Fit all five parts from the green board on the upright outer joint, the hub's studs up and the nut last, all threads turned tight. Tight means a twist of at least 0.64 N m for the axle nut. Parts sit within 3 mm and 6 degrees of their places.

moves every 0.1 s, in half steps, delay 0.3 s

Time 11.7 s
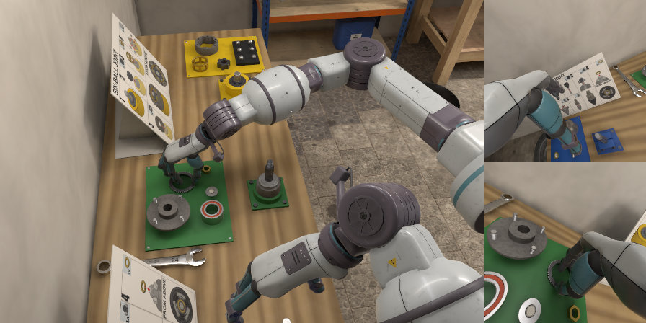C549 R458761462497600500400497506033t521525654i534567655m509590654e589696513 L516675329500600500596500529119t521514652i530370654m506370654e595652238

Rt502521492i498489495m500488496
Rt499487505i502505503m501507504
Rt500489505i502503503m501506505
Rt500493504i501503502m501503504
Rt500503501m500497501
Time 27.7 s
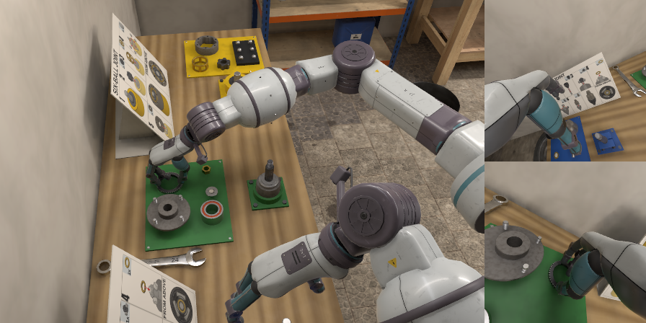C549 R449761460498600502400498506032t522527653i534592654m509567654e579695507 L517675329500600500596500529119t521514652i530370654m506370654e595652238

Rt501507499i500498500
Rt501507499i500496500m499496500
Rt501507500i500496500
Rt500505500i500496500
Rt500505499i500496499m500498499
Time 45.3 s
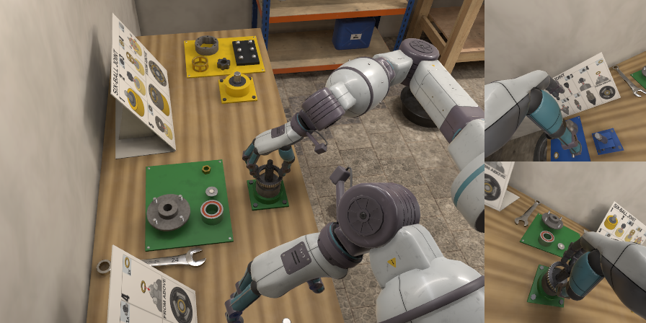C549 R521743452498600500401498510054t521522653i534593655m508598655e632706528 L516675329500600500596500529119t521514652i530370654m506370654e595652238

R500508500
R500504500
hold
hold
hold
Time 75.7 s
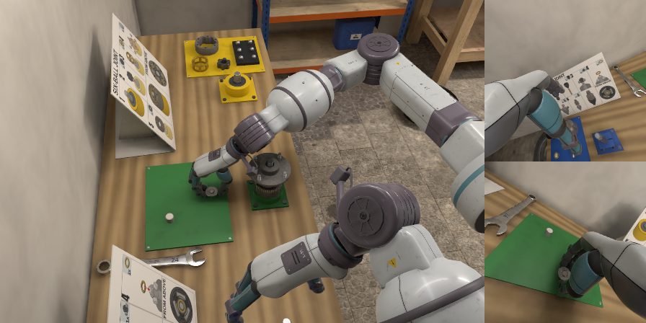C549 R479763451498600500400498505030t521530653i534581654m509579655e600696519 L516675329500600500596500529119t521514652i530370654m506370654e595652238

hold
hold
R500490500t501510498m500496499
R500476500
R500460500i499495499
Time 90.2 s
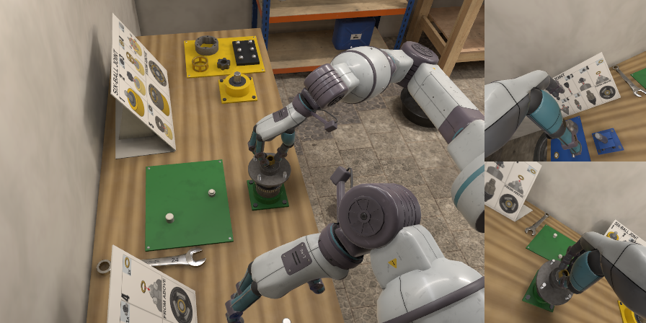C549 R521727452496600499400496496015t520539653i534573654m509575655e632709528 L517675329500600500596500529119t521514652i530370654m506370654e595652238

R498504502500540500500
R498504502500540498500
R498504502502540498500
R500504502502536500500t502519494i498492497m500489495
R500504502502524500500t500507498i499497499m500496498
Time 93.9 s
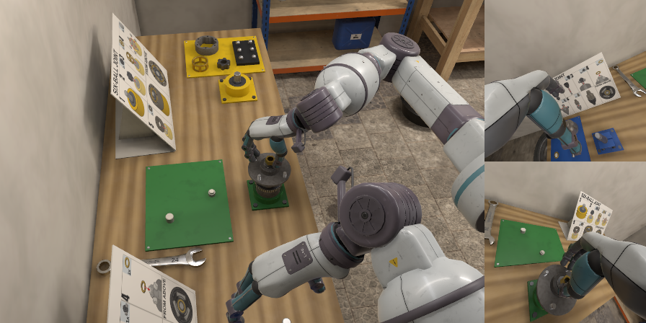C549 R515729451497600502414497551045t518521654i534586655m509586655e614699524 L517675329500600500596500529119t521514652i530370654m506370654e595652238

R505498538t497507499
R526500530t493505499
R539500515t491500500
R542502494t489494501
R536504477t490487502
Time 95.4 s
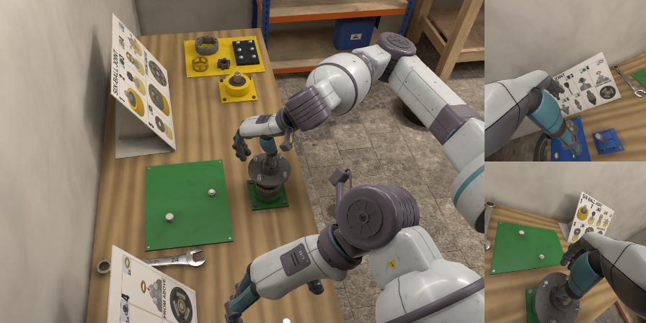C549 R510729454498600502414497551046t528520654i534586655m509586655e611698523 L516675329500600500596500529119t521514652i530370654m506370654e595652238

R542502496t490498500e528508511
R539504479t487490502
R524506463t489482503
R504506457t493474505
R484506460t500468507
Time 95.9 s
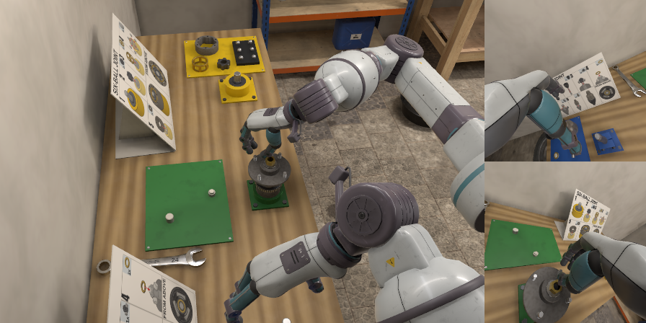C549 R516728459497600501415496552018t525548649i534586655m509586655e618701526 L516675330500600500596500529119t521514652i530370654m506370654e595652238

R472506471t506463508
R472508489t512462508
R476508504t518463507
R491508516t523467506
R508508521t526471504
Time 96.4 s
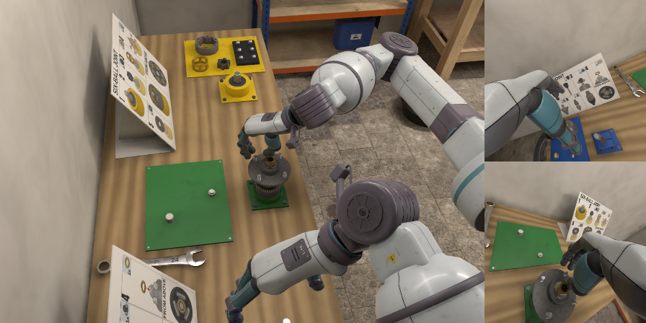C549 R512728454497600502414497551023t501542648i534586655m509586655e613698524 L516675330500600500596500529119t521514652i530370654m506370654e595652238

R528508517t523474503
R542510505t522476501
R546510485t516475501
R542510466
R525510451t509465502
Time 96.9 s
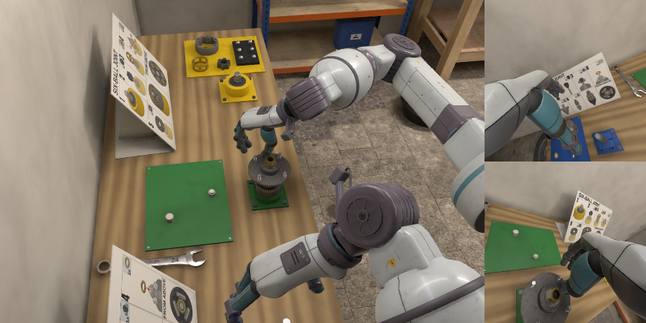C549 R511728460498600502414497550035t520530653i534586655m509586655e616700525 L516675329500600500596500529119t521514652i530370654m506370654e595652238

R509508441t509458503
R492508447t512451504
R480508457t516446504
R477508476t518443503
R481510508t507456498
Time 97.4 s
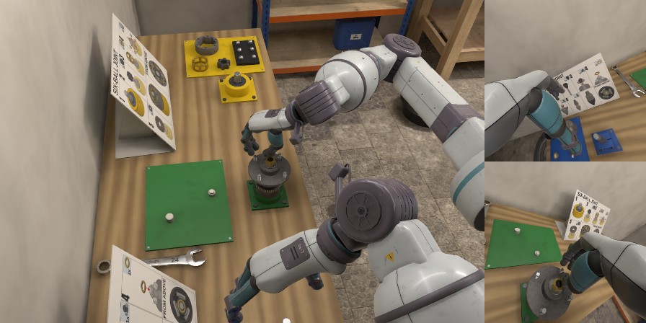C549 R516728457497600502415496552017t518548649i534586655m509586655e617701525 L516675331500600500596500529119t521514652i530370654m506370654e595652238

R490500534t492515500
R506500542t489532502
R522500531t489533501
R534500516t488528499
R535502504t485527498
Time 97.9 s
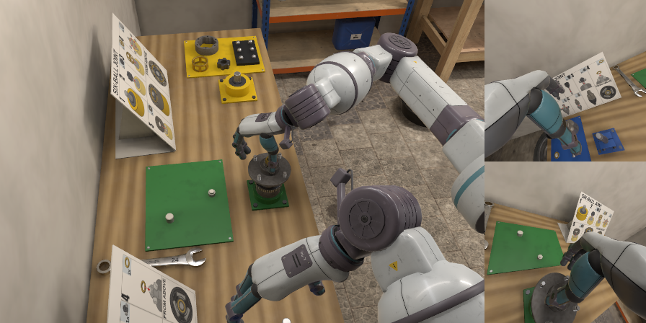C549 R510729456497600502414497551062t532503654i534586655m509586655e612699523 L517675329500600500596500529119t521514652i530370654m506370654e595652238

R531502492t482524497
R517500483t481521497
R498500476t480519496
R476500480t481518495
R462500493t483517495
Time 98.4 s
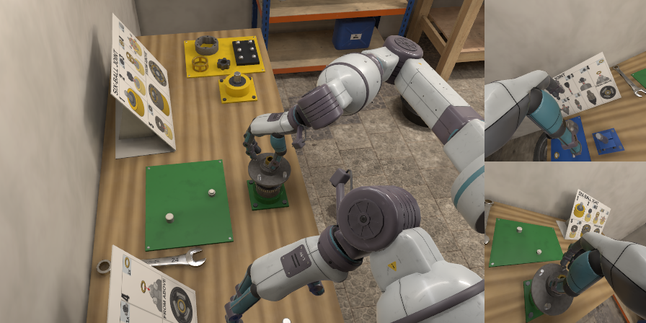C549 R518729455497600502415496552039t536526654i534586655m509586655e617702525 L516675329500600500596500529119t521514652i530370654m506370654e595652238

R459498512t487517495
R465498531
R482500546t490522494
R504504546
R524500528t506492503e539514513
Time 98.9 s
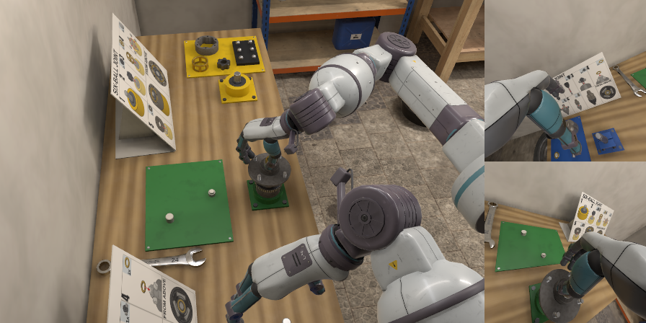C549 R511729451497600501415497552037t522529654i534586655m509586655e611698523 L517675328500600500596500529119t521514652i530370654m506370654e595652238

R534496510t510486505e535510512
R537498491t510485504
R528502476
R512502463t506490502
R496500458t509491502
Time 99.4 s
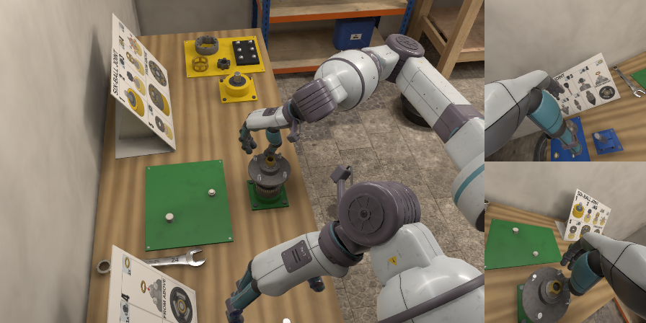C549 R514729460497600501414497551027t516539651i534586655m509586655e618701526 L517675330500600500596500529119t521514652i530370654m506370654e595651238

R477500462t513493502
R459498477t514501501
R460488491t508505500
R478474500t502505500
R523458506t496504499
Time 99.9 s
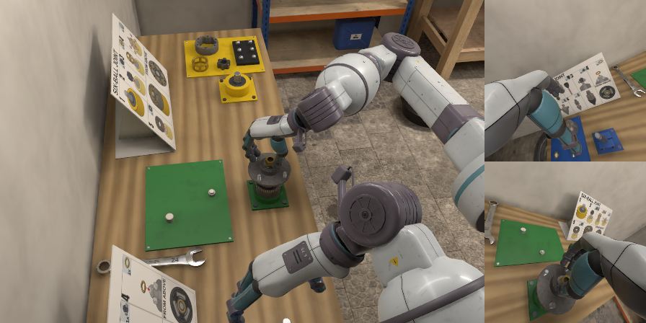C549 R515729451497600502414496551043t522523654i534586655m509586655e614699524 L517675329500600500596500529119t521514652i530370654m506370654e595652238

R563452509t495503499
R554466506
R521488502t498500500
hold
hold
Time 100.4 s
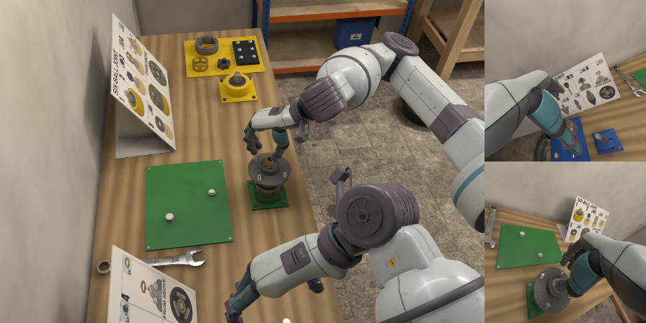C549 R517721452497600502414497551036t524530653i534586655m509586655e613698524 L516675329500600500596500529119t521514652i530370654m506370654e595652238

hold
hold
R502498502
hold
R500500500
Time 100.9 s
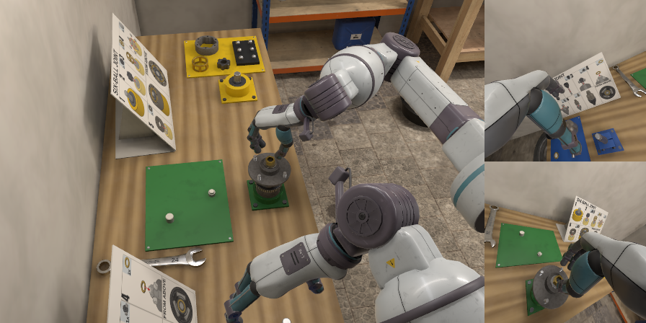C549 R520720452497600502414497551036t522530653i534586655m509586655e614699524 L516675329500600500596500529119t521514652i530370654m506370654e595652238

hold
hold
R502508500
R502520500
R502532500
R502536500
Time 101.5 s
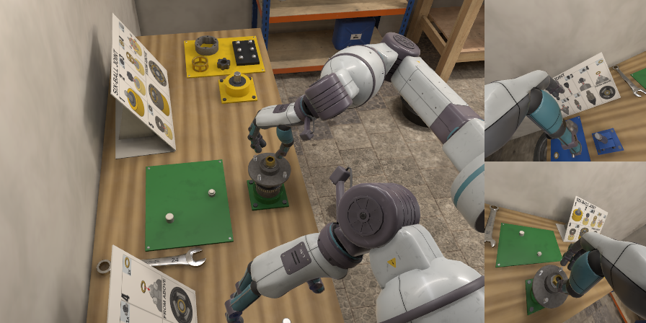C549 R520719452497600502414497551036t522530653i534586655m509586655e614699524 L516675329500600500596500529119t521514652i530370654m506370654e595652238

R502530500
R502520498
R491512498
R479508498
R465504496
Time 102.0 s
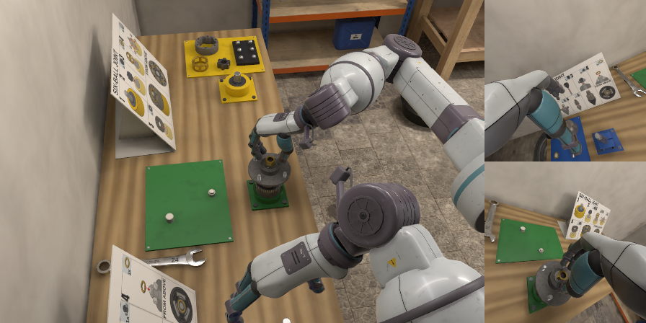C549 R521727452497600502414497551036t522530653i534586655m509586655e616701525 L516675329500600500596500529119t521514652i530370654m506370654e595652238

R457502496
R457500510t500504500
R466502527t499506499
R487502537t498506499
R505502540t497505499
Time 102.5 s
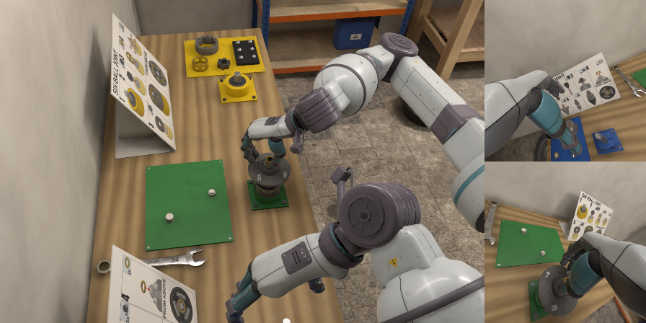C549 R514729451497600502414497551040t522526654i534586655m509586655e612698524 L517675329500600500596500529119t521514652i530370654m506370654e595652238

R526500530
R539500515t495498500e539514513
R541502492t495494501
R534504475t497490502
R515502461t501486503
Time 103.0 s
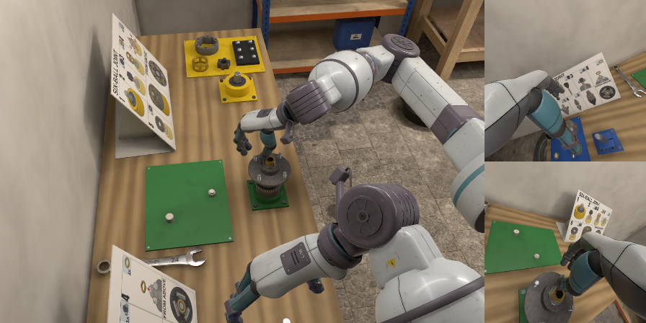C549 R511729458497600502414497552030t524536652i534586655m509586655e616701525 L516675329500600500596500529119t521514652i530370654m506370654e595652238

R496502458t505485503
R477500464t510490502
R464500480t512499501
R460500505t509504500
R468500526t505506500
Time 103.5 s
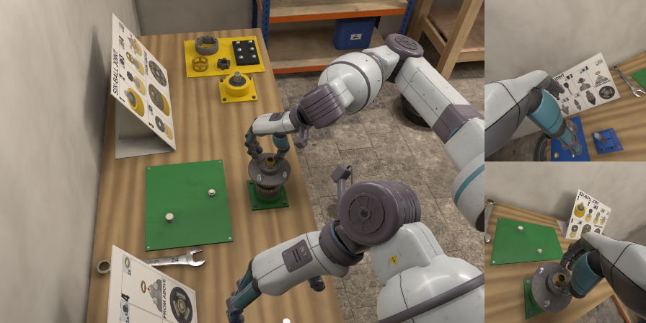C549 R518729455497600502414496551037t511529653i534586655m509586655e616700525 L517675330500600500596500529119t521514652i530370654m506370654e595652238

R488500535t499507499
R507500537t495507499
R525500528t493504499
R539502515t492499500
R542502494t492494501
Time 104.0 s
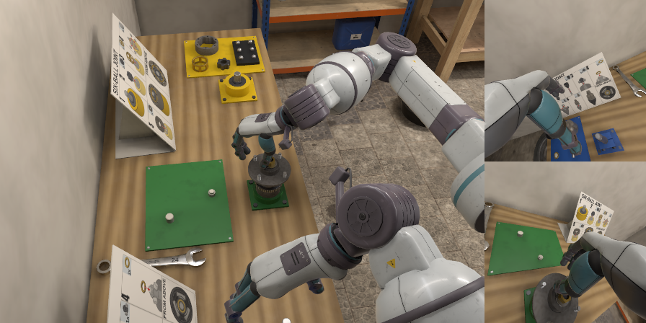C549 R510729455497600502414497551038t528528654i534586655m509586655e612698524 L516675329500600500596500529119t521514652i530370654m506370654e595652238

R536502475t494489502
R519504462t498485503
R498504456t504484503
R477502464t508488502
R464502480t512496501
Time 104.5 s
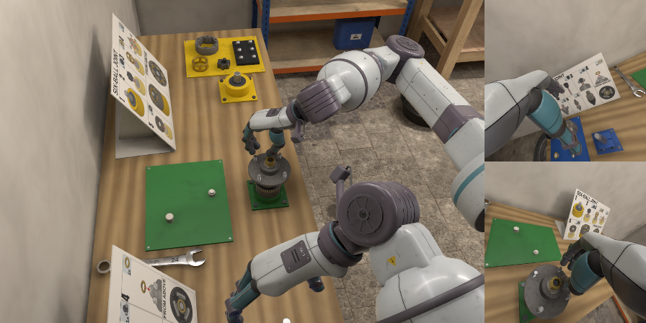C549 R517728458497600502414496552025t515541651i534586655m509586655e619702526 L516675330500600500596500529119t521514652i530370654m506370654e595652238

R462502505t510503500
R468500524t507506500
R486498535t503508500
R507500537t498509499
R525500528t495505499
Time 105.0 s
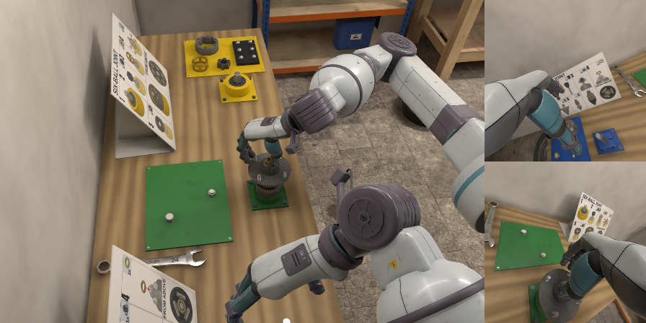C549 R512729452497600502414497551045t523521654i534586655m509586655e611698523 L516675329500600500596500529119t521514652i530370654m506370654e595652238

R540502517t492501500e539514513
R542502494t491496501
R536506477t489489502
R522506463t489481504
R507506460t490471506
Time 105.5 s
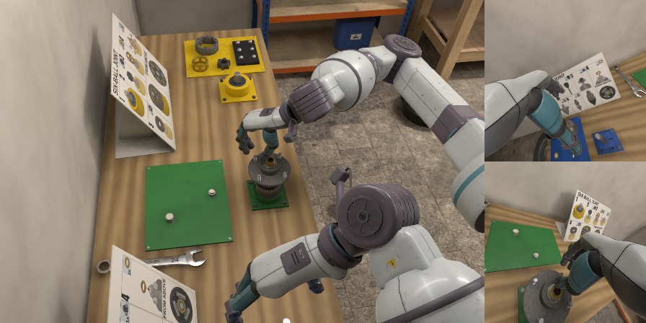C549 R512728459497600501414497552028t529538652i534586655m509586655e617701525 L516675329500600500596500529119t521514652i530370654m506370654e595652238

R491504463t494464507
R479502473t498457508
R477504494t501455507
R481506516t504456505
R496510531t504462502
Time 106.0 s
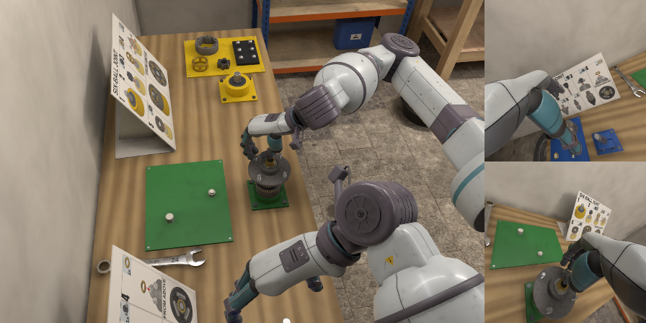C549 R515728454496600502414496552013t516553647i534586655m509586655e614699524 L516675330500600500596500529119t521514652i530370654m506370654e595652238

R511512537t499471500
R528504531t493487499
R542504519t491497499
R543502502t487508500
R534500484t490517500
